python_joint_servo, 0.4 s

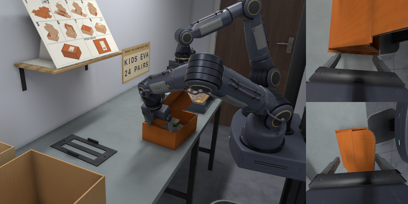R joints -50 35 -21 91 -6 67 137, 425 0 248, 0 0 -100, -97 23 0, 110. L joints 36 50 49 97 -38 58 -75, 471 147 105, -9 -40 -91, -97 23 0, 100. Torso joints 491. Base. Camera 183 1115 613, 29 -88 -37, -94 -33 3
right.servo_j([-0.872, 0.606, -0.375, 1.584, -0.100, 1.173, 2.386])
right.gripper.move(0.110)
left.servo_j([0.630, 0.874, 0.860, 1.691, -0.670, 1.009, -1.316])
left.gripper.move(0.100)
torso.move(0.491)
base.move(0.000, 0.000, 0.000)

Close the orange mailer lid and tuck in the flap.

right.servo_j([-0.861, 0.616, -0.375, 1.591, -0.098, 1.152, 2.377])
left.servo_j([0.621, 0.889, 0.849, 1.684, -0.678, 1.000, -1.314])
